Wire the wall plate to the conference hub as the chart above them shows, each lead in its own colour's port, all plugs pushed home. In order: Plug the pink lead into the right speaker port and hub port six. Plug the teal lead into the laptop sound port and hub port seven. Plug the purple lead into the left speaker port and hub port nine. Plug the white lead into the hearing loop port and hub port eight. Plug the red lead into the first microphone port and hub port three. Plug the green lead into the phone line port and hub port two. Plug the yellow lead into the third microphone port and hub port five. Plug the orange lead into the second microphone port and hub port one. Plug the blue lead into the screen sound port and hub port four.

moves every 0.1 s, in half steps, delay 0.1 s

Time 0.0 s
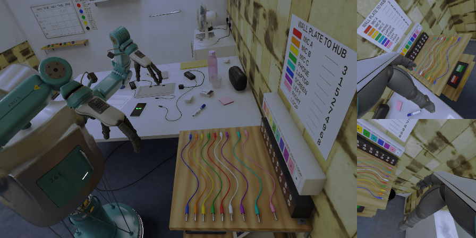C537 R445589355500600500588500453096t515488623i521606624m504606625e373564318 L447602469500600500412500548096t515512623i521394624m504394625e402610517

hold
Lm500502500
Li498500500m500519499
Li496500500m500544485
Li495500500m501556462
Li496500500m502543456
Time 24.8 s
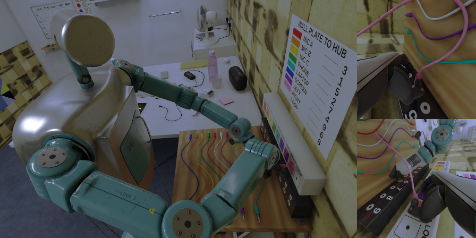C537 R564650366562578488504512599002t518535606i518558608m506545563e485602298 L566686390564577503511487599002t518465606i519442608m506455563e488624457

Rt503522486i504481487 L500502500499500502500t501489495i502511494
R500500500499500502500t503523484i505479485 L500500500
R500500500501500503500t503524484 L501500498501500503500
R502500501501500503500t503521486i504481487m500501499 L503498499501500503500t501488494i501512493
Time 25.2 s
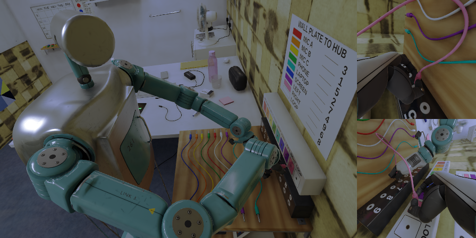C537 R564650366561578488503512599001t518535607i519558608m506545563e485601298 L566686390564577503511488599002t518465607i520443608m506455563e488624457

R503500499501500503500t502518489i503484490m500501498 L504498497501500503500t501485492i501514491
R503498499t501514492i502488493 Lt501483490i500516489
R503498499499500502500t501513492i502489494 L500500496499500502500t502480488i499516488
R503500499501500503500t501516490i503487492m500500501 L503498499501500503500i503518487
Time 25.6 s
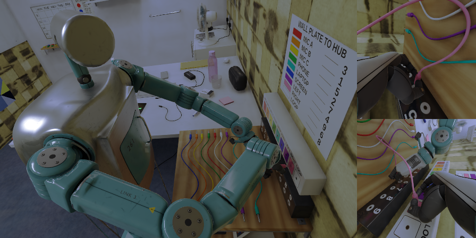C537 R564650366560579489503512599002t519535607i518558608m506546561e485601298 L566686390562578503511488599002t518466607i520443608m506455563e489623456

R504500500t501518489i503485491 L503498502501500503500t502483490i503514490m500500499
R505500498501502503500t502520487i504483489 L504498500501500503500t501486492i503511493
R505498498498502503500t502522485i504481487 L506498501t501484490i503513491
R505498498499500502500t502524483i504479485 Li501514491
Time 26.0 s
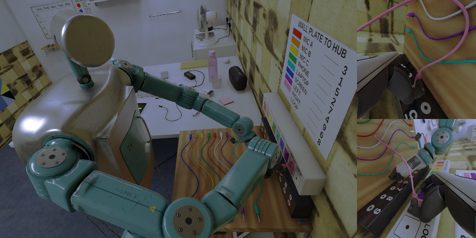C537 R564650366559580489503512599002t519535607i519558608m506546562e486601299 L567685390561579503511487599002t519466607i520443608m506455562e489623455

R507498499 L504500497t500485491
R508500498 L506500497t501482490i501516490m500500501
R510498499 L508498498t502480488i502518488
R512498500 L508498498t502478486i503520486
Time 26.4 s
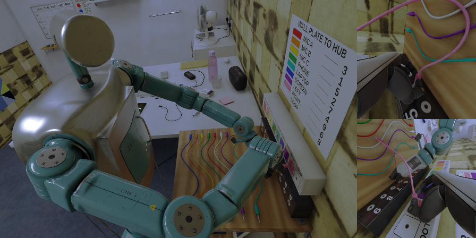C537 R565650366558580488503512599002t519535607i519558608m506546562e486601300 L567685390560580503511487599002t519466607i520443608m506455562e490622454

R512498500 L509498500t502476484i504521484
R512498500 L511498501
R512498500 L512498500t502476483
L512498500
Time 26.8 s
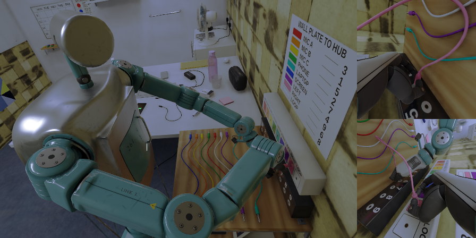C537 R566649366558581488503512599002t519535607i519558608m506546562e486601301 L568685390560580503512487599002t519466607i518443608m506455563e490622453

hold
hold
R505500498t501521486i503482488e503492499 L504498500t501479486i504518487
R501500498t500510495i501492496 L500498500t500490495i501508496
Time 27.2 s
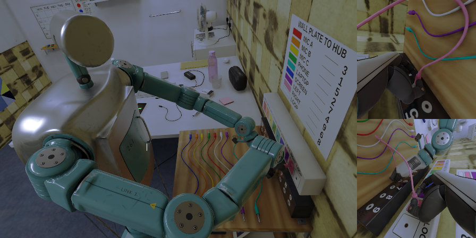C537 R566649366558580488503512599002t519535607i519558608m506546562e486601301 L568685390560580503512487598002t520466607i519443608m506455563e490622452

R500500500t500499500i500500501 L500500500t500501500i500500501
Ri500501500 Li500499500
Rt500498500i500502500 Lt500502500i500498500
R500502500t500497500i500503499 Lt500503500i500497499
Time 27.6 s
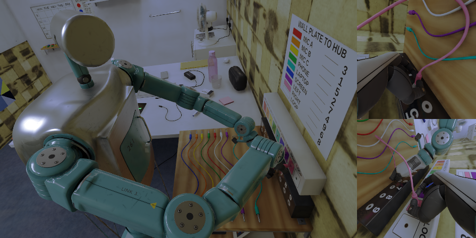C537 R566649366559580488503512599003t519533607i519559608m506546562e486600300 L568685390561579503511487599004t520467608i518442608m506455563e490622453

R491504500499502497500t500497500i500503500 L490504501499500497500t500504501i500496500
R481506501499504493500t498504499i499497500m500498512 L477506503498498495500t498496499i500503500m500502512
R477506501499504490500 L474506506499498493500t498494499i500505500
R478506502499504493500t499505499i500495500 L477504503499498493500
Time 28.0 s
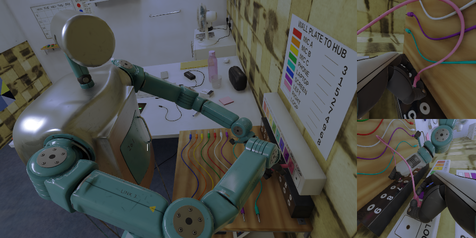C537 R563650366561578487506512599003t518533607i518560608m506544568e486600298 L566686390563578503510488599004t519468608i518441608m506457568e489624455

Rt500501498i500498498 Lt500498498i501503498m500499503
R496500500t501507496i501493496m500500498 L496502500t501492494i502508494m500499498
Rt501511493i502489493m500500497 Lt502487491i503512491m500500497
Rt502513493i503488493m500500497 Lt501491495i502509495m500500497
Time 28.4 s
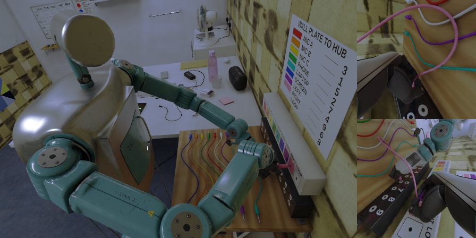C537 R561651366562577486507512599000t518538605i519555606m506543573e484601296 L564686391565576504509488599000t518463605i519445606m506456573e487625459

Rt501510495i502491495m500500497 Lt501495498i501505498m500500497
Ri502491495m500500497 Li501505498m500500497
R503498502501500498500t501510495i502490495m500500497 L500498500t500495498i499506498m500500497
R506500501t501511494i501489494m500500497 L504500500i500506497m500500497
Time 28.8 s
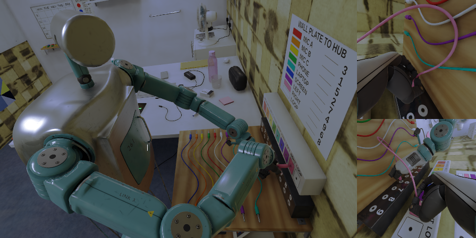C537 R561651366562577486507512599000t518539604i520554606m507543569e484601296 L564686391564576504509488599000t518462605i520446606m507456569e487625459

R512500500t501512494m500500497 L510500499t501494497m500500497
R514498499t501514492i502487492m500500497 L514498499t501492497i502507497m500500497
R516498500t501515492i502486492m500500497 L515498497t501491496i502509496m500500497
R518498501m500501498 L517498498t501489495i502510495
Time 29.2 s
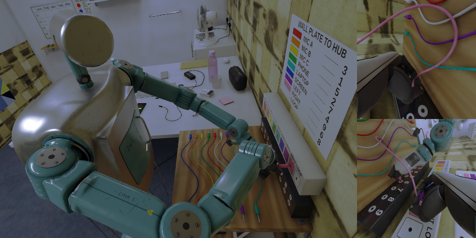C537 R562651366563577486507512599000t519539604i520553606m507543565e484602297 L564687390564577504509488599000t518462605i520446606m507456565e487625458

R518498496m500501498 L516498500t501488493i500511493m500499498
R520496493m500501499 L517498503t501486492i500513492
R521498496m500501499 L518496501t502484491i503514491m500499499
R522498498 L518496496t501485492
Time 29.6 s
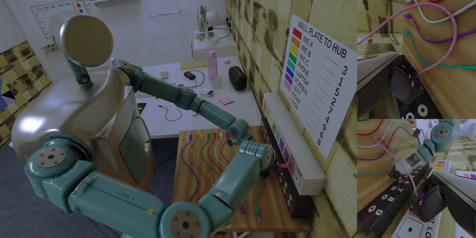C537 R562651366563577486507512599000t519539604i519553606m507545563e484602297 L565687390564577504509488599000t518461604i520447606m507455563e487625457

R523498497 L517496498
R522498494 L520496502
R524498495 L519496499
R526498498 L519498495
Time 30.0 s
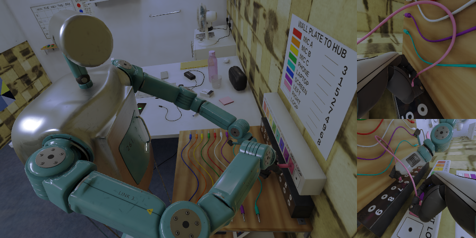C537 R562651366563577486507512599000t519539604i519553605m507545563e485602297 L565687391564576503509488599000t518461604i519447606m507455563e488625456

R522498498 L520498497
R519498495 L520496502
R522498498 L521496500
R521498500 L520498497
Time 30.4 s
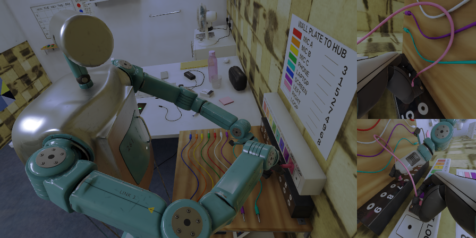C537 R565651366563577486507512599000t518539604i519553606m507545563e485602298 L567687390564576503509488599000t518461604i519447606m507455563e488624455

R522498498 L518498496
R524498497 L520496497
L520496497
hold
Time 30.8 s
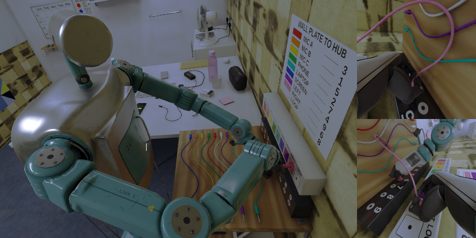C537 R565651366563577486507512599000t519539604i519553605m507545563e485602299 L567687390564577504510487599000t518461604i519447605m507455563e489624454

R514496499 L513494498
R507494499 L505494498
L505494498
L505494498
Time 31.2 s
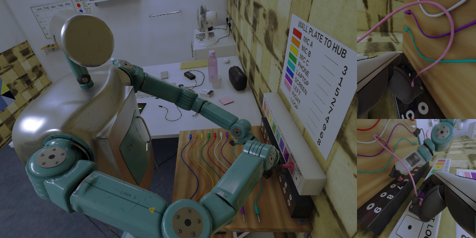C537 R565651366563576486507512599000t519539604i519553606m507545563e485602298 L567687390564576504509488599000t518461604i519447606m507455563e488624455

hold
hold
R507496499t501515492 L505496498
R504496500t501510495i502492495m500499503 L503496499t501490495i502508495m500500502
Rt499500500i500502500m500498507 Lt500500501i500498499m500500504
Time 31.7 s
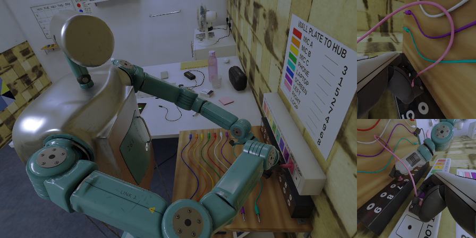C537 R564651366563577486507512599000t519539604i519553606m507545563e485602298 L567687390564576504509487599000t518462604i519447606m507455563e488624455

R503494499t499493503i499509501m500499510 L500494500t500507503i499491501m500502508
R493482501t499492502i498510502 L489480499t500508504i499490502m500501509e503492523
R477472503t499492502i498510502e499482481 L473464499t499508503i498491502
R451464502t499496500i499504501m500500502 L451444505t499503500i499497501m500500504
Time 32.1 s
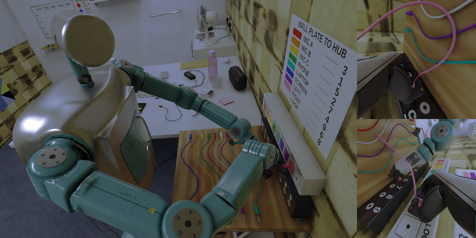C537 R564649366563576486507512599003t518534606i518560607m507543572e485601297 L566685390565576503509488599003t518466607i518440607m507457570e488624457

R427458496t500499500i500501500m500500502 L434426507
R410466480508502498500i500498500 L422412512t500499498
R412482465521504496500t500501500 L419406519
R441506454536506493500i500499500 L422404532496494500500
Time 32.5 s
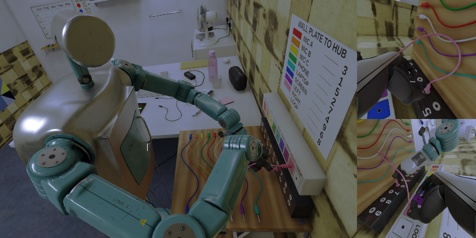C537 R550642365564576488508510599008t517530607i518564608m507544574e480599287 L553670392565576503509488599008t517469607i518436608m507457574e485622471

R474526451545512489500 L431410551489486499500
R496540459536526488500 L454428582479472497500
R500544470524540490500 L482448607472462493500
R503544483511548492500 L505472619469456490500
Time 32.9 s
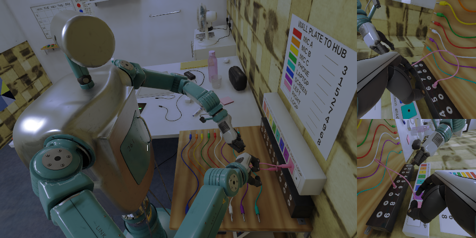C537 R542646356569573501518482597007t517531607i518563608m507544574e464610274 L539652403566575504498496600007t518469606i518437608m507457574e477619488

R504540489502554497500 L519490618468452487500
R507536492496556503500 L527504611473448487500
R506534497493556505500 L530514603480446487500
R504534500490556506500 L529522592488444489500
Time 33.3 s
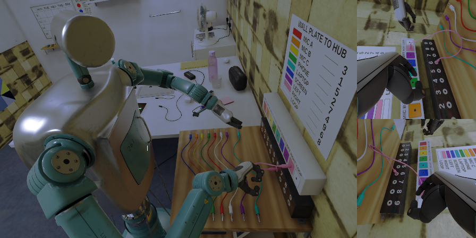C537 R543654352566572478551477583007t517531607i518563608m507544574e458629283 L542648427569572511465519592007t518469606i518437608m507457574e459619502

R503532502491556509500 L526530581495440493500
R505532503491554511500 L525538566502440501500
R508534502491554511500 L522544551507440508500
R508536502493554512500 L520550538510442515500
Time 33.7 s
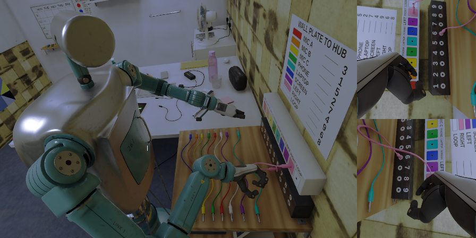C537 R543661351547573451581486557007t517531607i518563608m507544574e460638301 L547654446563570535432526569007t518469606i518437608m507457574e451629498

R506538501495554513500 L517554528510442519500
R506542501497552514500 L515560522509444525500
R506548501497550514500e530480583 L514568519506446526500
R506558501498546512500e535470570 L514580517503452523500
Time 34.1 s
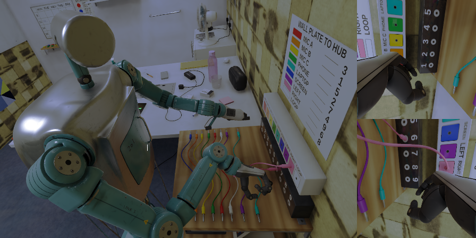C537 R544669350517574435598496521007t517531607i518563608m507544574e465639321 L550665454532573560407512536007t518469606i518437608m507457574e458639481

R505564498499538511500e533466555 L511586513503462520500
R504556497501522507500e523476533 L506572506502478513500
R501542498e512486511 L502552501500492504500
R498524499e504494500 L500528500
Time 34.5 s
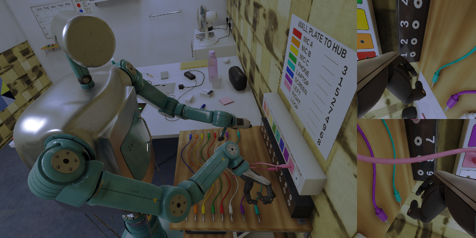C537 R544681350493574433600504494007t517531607i518563608m507544574e471633333 L551681457504574567400498509007t518469606i518437608m507457574e464642467

hold
hold
hold
R495512502501500498500 L496512500
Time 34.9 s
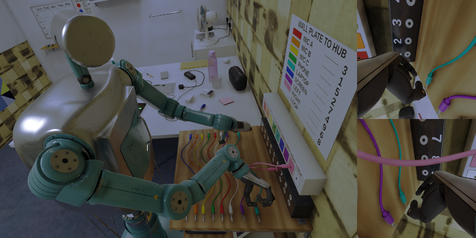C537 R544685350493574433600504494007t517531607i518563608m507544574e472632333 L551685457504574567400498508007t518469606i518437608m507457574e464643466

R492522502e500500496 L492522502499502502500
R494526503e504494497 L495526502
R500522500e503492502 L499524502
R500522500e503496504 L500522500
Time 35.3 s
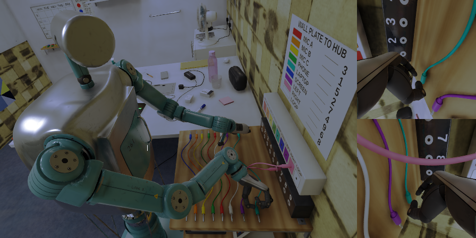C537 R543688350494574433600503494007t517531607i518563608m507544574e472632333 L550688458504575566400497509007t518469606i518437608m507457574e463643466

R500518500e503494504 L500518500
R500514500e503496502 L500512500
R502510501501500498500e502496501 L500508500
R499508502e503496499 L500508500
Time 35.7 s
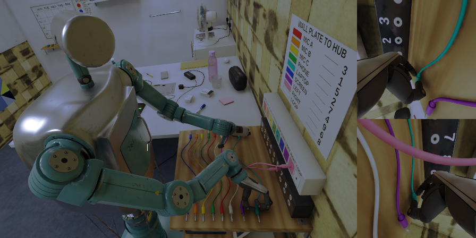C537 R543692350494574433600503493007t517531607i518563608m507544574e473631334 L550693458504575566400497509007t518469606i518437608m507457574e463644465

R499504502e503494499
R500504500 L498504499
hold
hold
